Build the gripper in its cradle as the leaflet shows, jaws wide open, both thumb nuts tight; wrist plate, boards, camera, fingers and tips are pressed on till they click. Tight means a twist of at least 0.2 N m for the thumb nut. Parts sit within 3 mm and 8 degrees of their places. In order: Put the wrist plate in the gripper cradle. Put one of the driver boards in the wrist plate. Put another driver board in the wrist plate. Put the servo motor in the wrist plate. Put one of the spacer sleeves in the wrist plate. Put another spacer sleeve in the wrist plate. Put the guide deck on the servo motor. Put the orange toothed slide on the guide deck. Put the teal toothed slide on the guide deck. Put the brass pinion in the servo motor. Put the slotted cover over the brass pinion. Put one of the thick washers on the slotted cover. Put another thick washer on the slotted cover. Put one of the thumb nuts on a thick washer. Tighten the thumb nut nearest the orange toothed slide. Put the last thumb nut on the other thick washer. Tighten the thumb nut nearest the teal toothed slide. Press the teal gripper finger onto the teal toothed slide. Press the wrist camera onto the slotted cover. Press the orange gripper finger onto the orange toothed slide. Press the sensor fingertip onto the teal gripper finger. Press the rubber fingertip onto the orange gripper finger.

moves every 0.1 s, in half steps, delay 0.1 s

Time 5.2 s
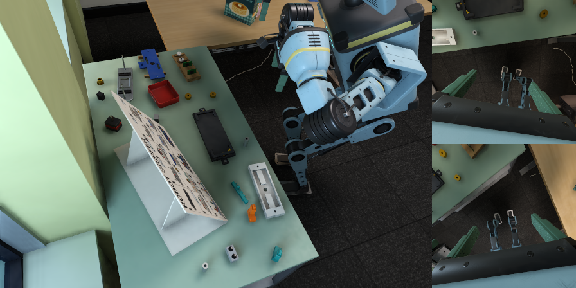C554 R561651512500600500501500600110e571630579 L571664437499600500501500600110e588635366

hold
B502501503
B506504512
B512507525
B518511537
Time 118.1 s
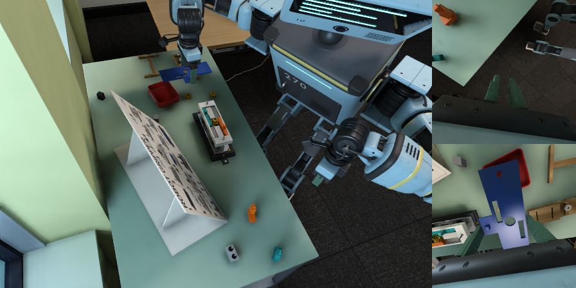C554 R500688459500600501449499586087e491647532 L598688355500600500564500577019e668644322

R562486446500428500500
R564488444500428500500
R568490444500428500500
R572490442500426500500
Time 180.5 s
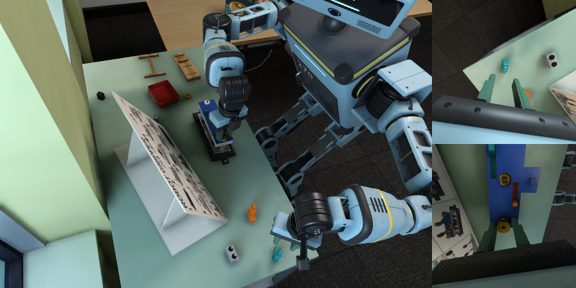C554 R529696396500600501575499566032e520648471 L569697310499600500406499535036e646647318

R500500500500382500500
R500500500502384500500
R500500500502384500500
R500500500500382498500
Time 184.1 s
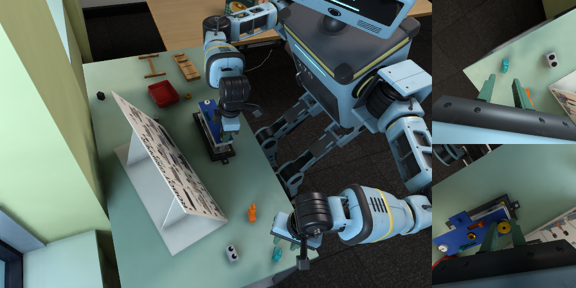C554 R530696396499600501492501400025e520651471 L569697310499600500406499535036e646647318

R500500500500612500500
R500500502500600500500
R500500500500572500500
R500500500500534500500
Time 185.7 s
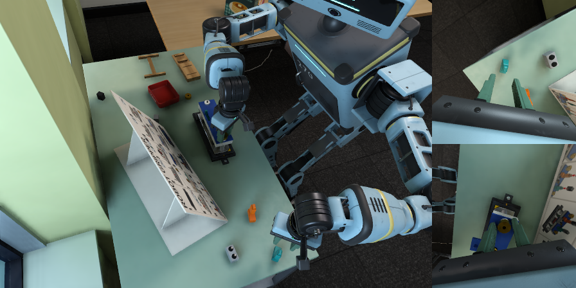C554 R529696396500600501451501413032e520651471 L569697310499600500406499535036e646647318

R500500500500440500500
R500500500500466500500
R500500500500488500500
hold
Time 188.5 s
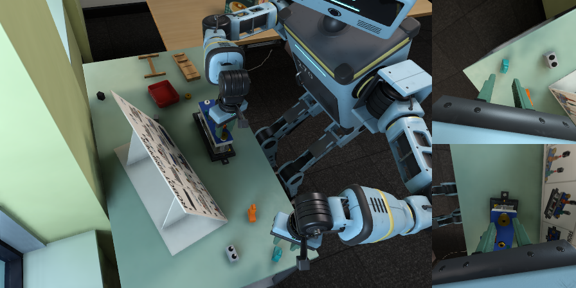C554 R527690399500600501424500435035e519648474 L569697309499600500406499535036e646647318

R446494574500442500500
R442498584502430498500
R446498586502426498500
R450502588500424500500
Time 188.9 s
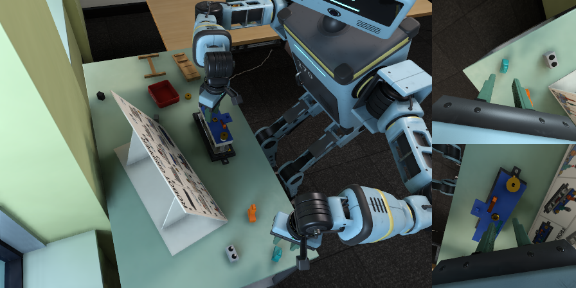C554 R516689417500600501464501407035e511647491 L569697310499600500406499535036e646648318

R452506590500424500500
R454510592500426500500
R456516594502428500500
R458524594502434500508
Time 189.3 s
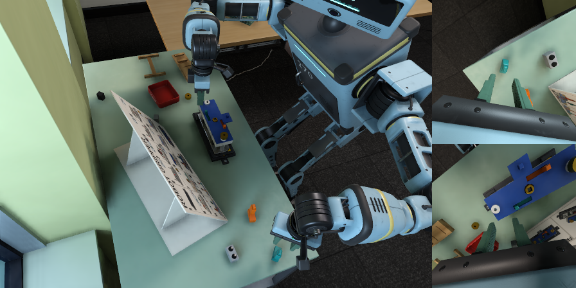C554 R507691434499600500512500401035e508649507 L569697310499600500406499535036e646648318

R462532592500440500500
R466546588500448500500
R470558578500458500500
R476562558502470500500e512520556
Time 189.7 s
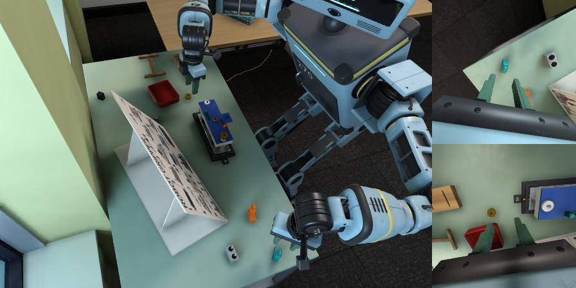C554 R499701456499600500555500416043e510654531 L569697310499600500406499535036e646648318

R486556532502484500500e508516530
R494540514500494500500
R500520504
hold
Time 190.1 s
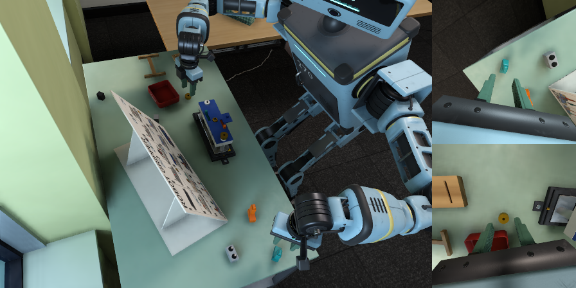C554 R497710460500600500561501421043e511657536 L569698310499600500406499535036e646648318

hold
R498520500
R498538502
R500540502
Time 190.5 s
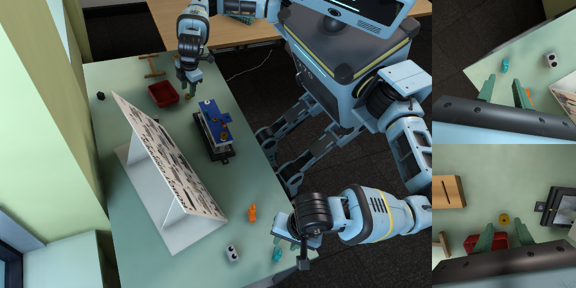C554 R497714461500600501561501421043e511659536 L569697310499600500406499535036e646648318

R498528500
R500514498
hold
R500500500
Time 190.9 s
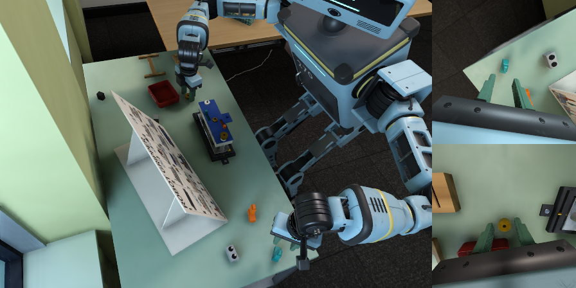C554 R497717461500600501561501421043e512661535 L569697310499600500406499535036e646648318

R500500500500500500471
hold
hold
hold
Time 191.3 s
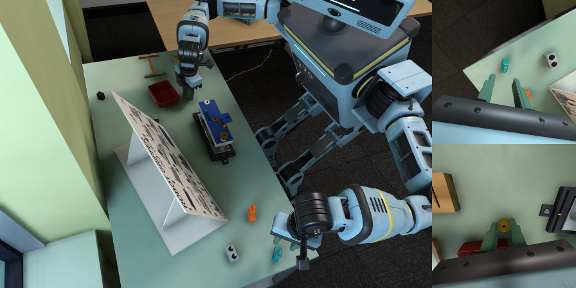C554 R497717461500600501561501421024e512661535 L569697310499600500406499535036e646647318

R500498500
R500486500
R500470500
R500452500
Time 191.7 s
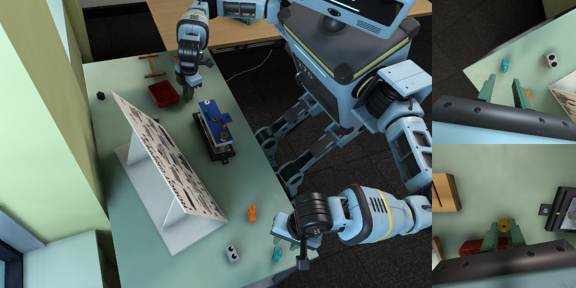C554 R497714461500600500561501421024e511660536 L569697310499600500406499535036e646648318

R500442502
R500446500
R500458500
R500476500
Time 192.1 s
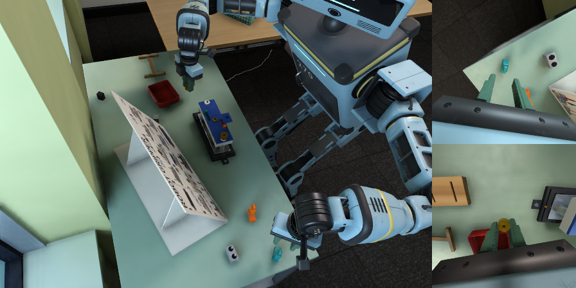C554 R497703461499600500561501421024e511655535 L569697310499600500406499535036e646647318

hold
hold
R504492494500474500500
R510484488502446500500e496486488
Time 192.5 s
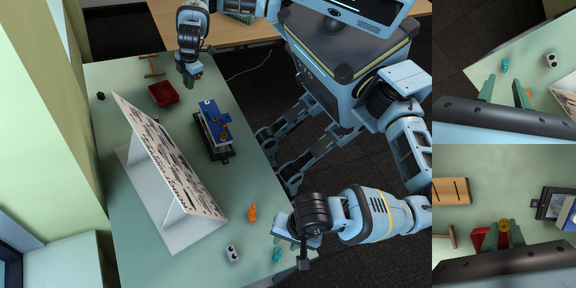C554 R497702460500600500567501425024e511655535 L569697310499600500406499535036e646648318

R512482484502432500500e496486486
R512484482500428500500e496490484
R512486482500426498500e496492484
R512486484500424500500e496490482
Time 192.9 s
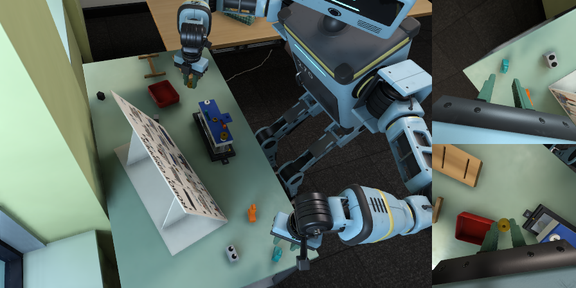C554 R500698457500600501595500470024e510652531 L569698310499600500406499535036e646648318

R514486482500424500500
R514488482500424500500
R512488482500424500500
R512488484500424498500
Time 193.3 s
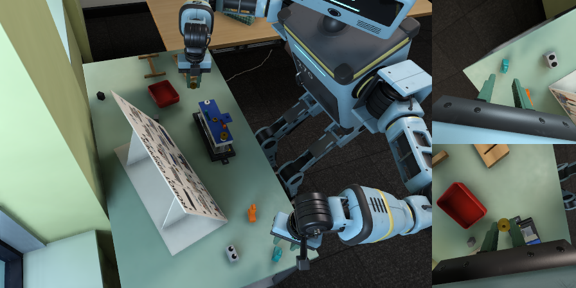C554 R503696453500600501596500526024e509651528 L569697310499600500406499535036e646648318

R512488484502426498500
R512488484502426500500
R512490482500424500500
R512490482500424500500e498490484
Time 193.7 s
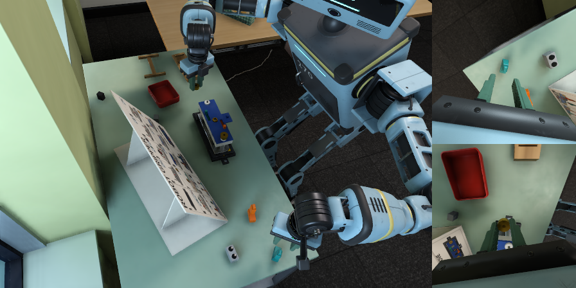C554 R505693449500600501567499574024e508650524 L569697310499600500406499535036e646648318

R514490482500424500500e498488484
R514490482500424500500
R512490484500424498500
R512490484500424498500
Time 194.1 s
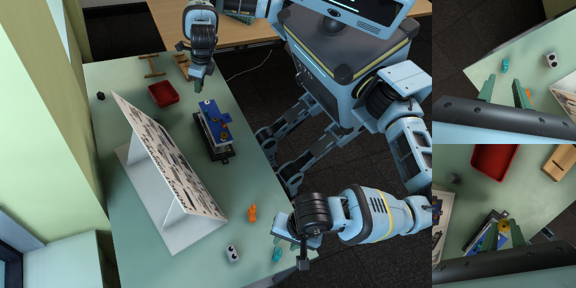C554 R508691445500600501516499599024e508648520 L569697310499600500406499535036e646648318

R512492484500424500500
R512492482500424500500
R512492482502424500500
R512494482502426500500
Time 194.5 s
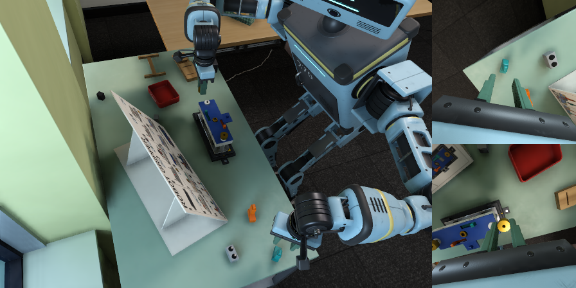C554 R510689441500600501460499592024e508648516 L569697310499600500406499535036e646648318

R514496482500426500500e500492484
R512496484500424498500
R512498484500424498500
R512502482500426500500
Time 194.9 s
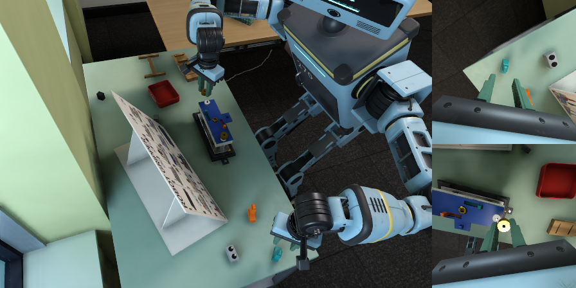C554 R513688438500600501417499556024e508647512 L569697310499600500406499535036e646648318

R512508484500434500500
R510514488500446500500
R504512494500468500500
hold
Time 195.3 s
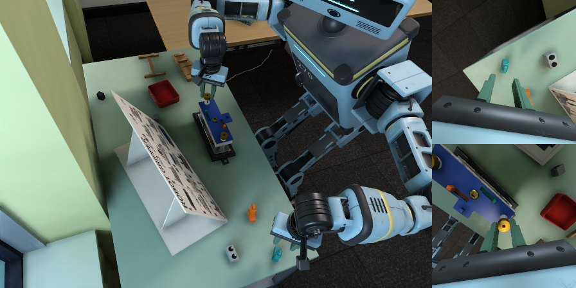C554 R515691435500600501402499520024e508649509 L569697310499600500406499535036e646648318

R500500500
hold
hold
R500508502500500498500
R502516502
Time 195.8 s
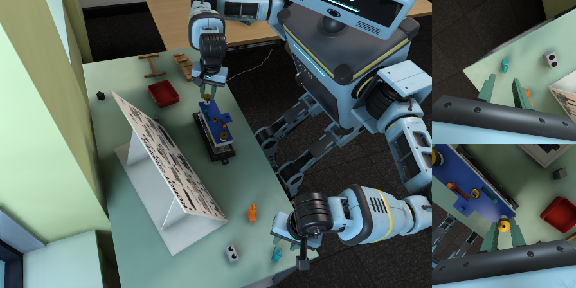C554 R515691435500600501402500519024e508649509 L569697310499600500406499535036e646648318

R500518502
R500514500498506500500
R500508500500538500500
R498504500500574500500
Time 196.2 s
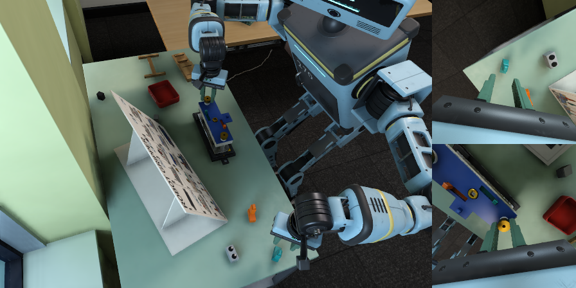C554 R515694435501600501405500531023e508651510 L569697310499600500406499535036e646648318

R498504500500600500500
R498502500500614500500e500496504
R498502500502618500500
R498502500502618500500
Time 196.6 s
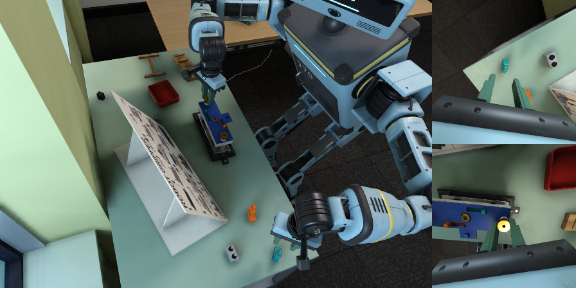C554 R515694435501600501446500584023e508651510 L569697310499600500406499535036e646648318

R498502500502618500500
R498502500502618500500
R498502500502618502500
R498502500502620502500
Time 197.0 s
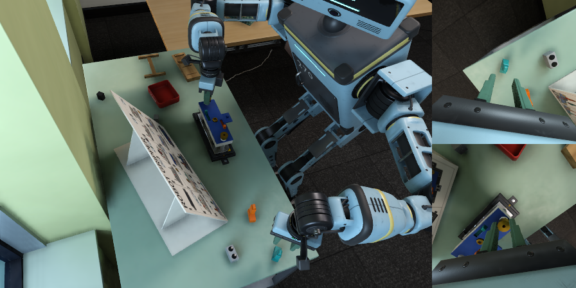C554 R515694435501600500540499592023e508651510 L569697310499600500406499535036e646648318

R498502502502620500500e500496500
R498502502502618500500
R498502502502618500500
R498502502502618500500
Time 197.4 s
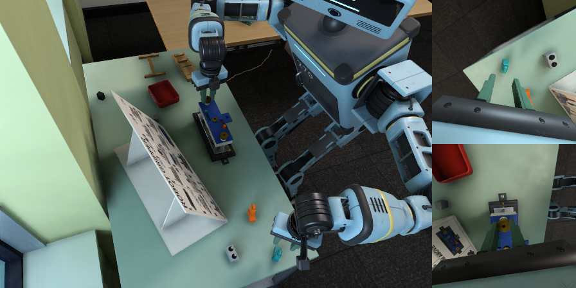C554 R515694435501600500593499538023e508651510 L569697310499600500406499535036e646647318

R498502502504618500500
R498502502504618500500
R500502502502618500500
R500502502502616500500e500496500
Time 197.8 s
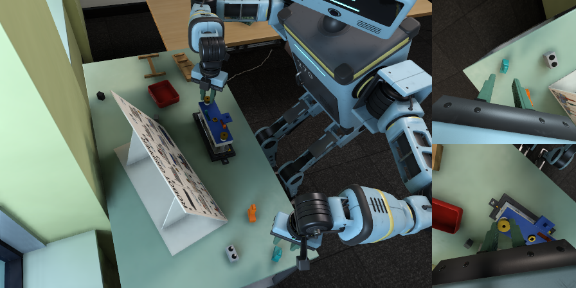C554 R515694435501600501588500452023e508652510 L569697310499600500406499535036e646648318

R500502502502616500500
R500502502502618500500
R500502502502618500500
R500502502502616500500
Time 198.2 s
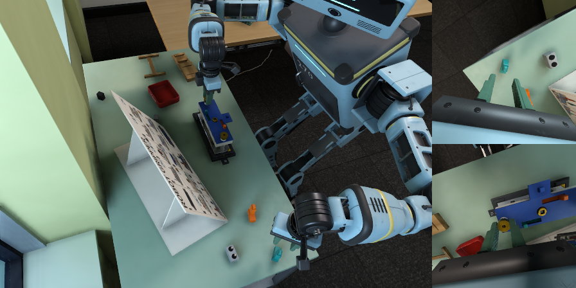C554 R515694435501600500520500402023e508651510 L569698310499600500406499535036e646647318

R500502500502618500500
R500502500502616500500
R500502500502604498500e500496498
R500502500502588498500
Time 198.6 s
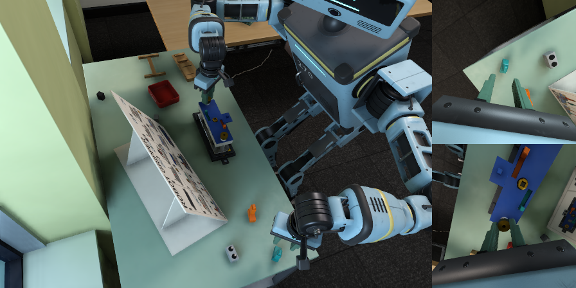C554 R515694435500600500439500421023e508652510 L569697310499600500406499535036e646647318

R500502500502552500500
R500502500502518500500
hold
hold
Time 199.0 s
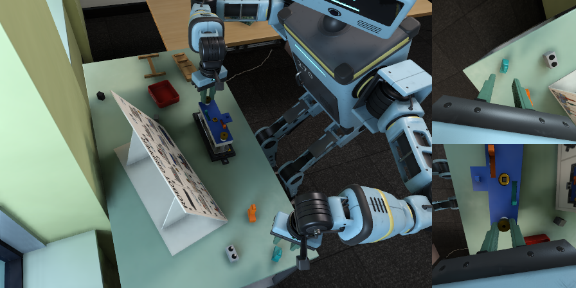C554 R515694435501600500417501445023e508652510 L569697310499600500406499535036e646647318

R500502500502498500514
R500502500502498500509
hold
hold
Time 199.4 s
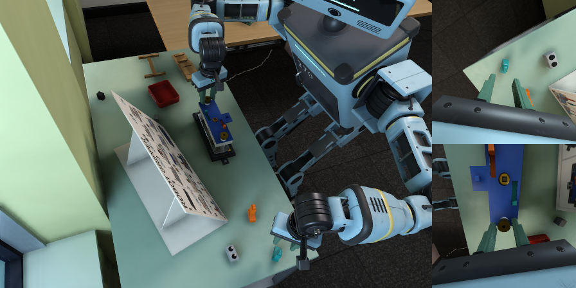C554 R515695435501600501417501444032e508652510 L569698310499600500406499535036e646647318

R500498500500494500500
R500498500498462498500
R500500500498426498500
R500500500500400500500
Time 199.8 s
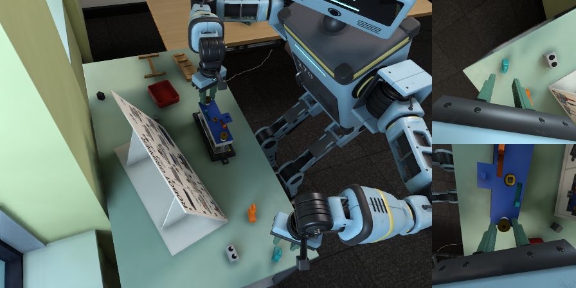C554 R515694435501600501436501423032e508652510 L569697310499600500406499535036e646647318

R500500500500388500500
R500500500498384500500
R500500500498384500500
R500500500498382500500e500494500
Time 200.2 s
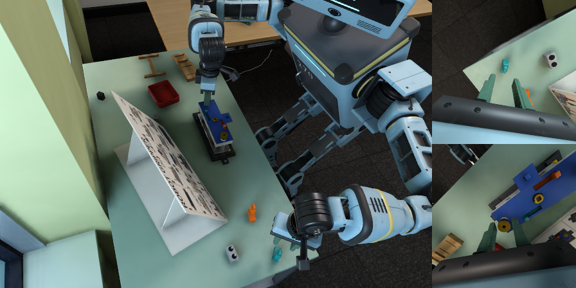C554 R515694435501600501515501401032e508652510 L569697310499600500406499535036e646647318

R500500500500382500500
R498500500500382500500
R500500500498384500500
R500500500498384498500
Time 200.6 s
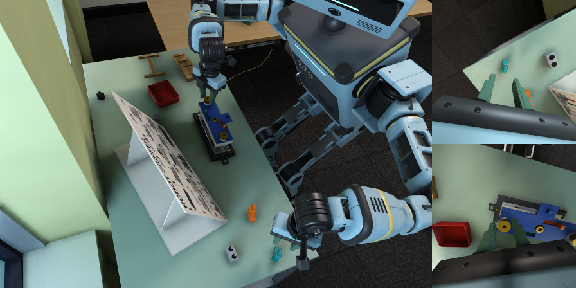C554 R515694435501600501586500449032e508651510 L569698310499600500406499535036e646647318

R500500500500382498500
R500500500500382500500
R500500500498384500500e500496500
R500500500498384500500
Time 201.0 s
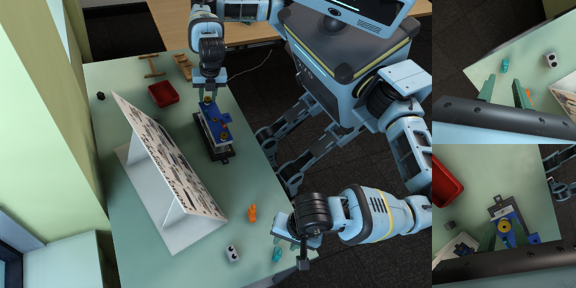C554 R515694435501600501597499523032e508652510 L569697310499600500406499535036e646647318

R500500500498382500500
R500500500500382498500
R500500500500382498500
R500500500498382500500e500496498
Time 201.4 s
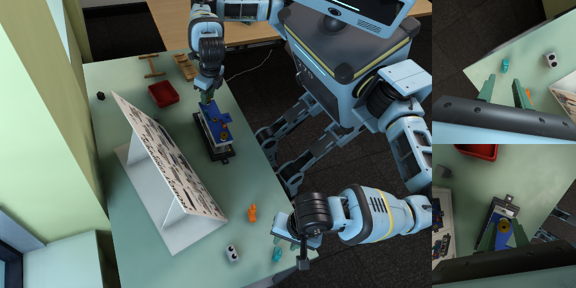C554 R515694435501600501534498594032e508651510 L569697310499600500406499535036e646647318

R500500500498384500500
R500500500500384500500
R500500500500382500500
R500500500500382498500
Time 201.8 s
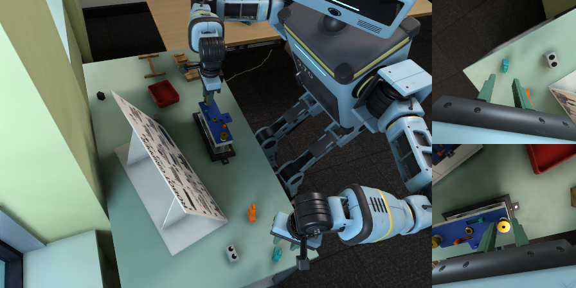C554 R515694435501600501450499586032e508651510 L569697310499600500406499535036e646647318

R500500500500386498500e500496500
R500500500498396500500
R500500500498412500481
R500500500500448500500
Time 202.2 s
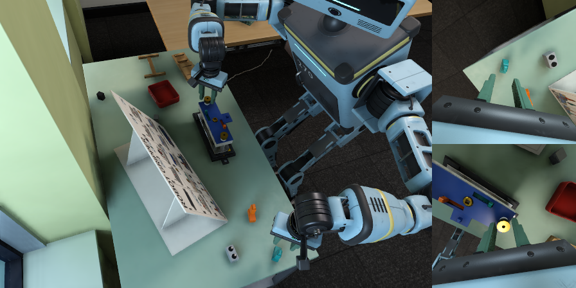C554 R515694435501600501404501527025e508651510 L569697310499600500406499535036e646647318

hold
R498500500500498500500
R498500500500506500500
R498500500500538500500
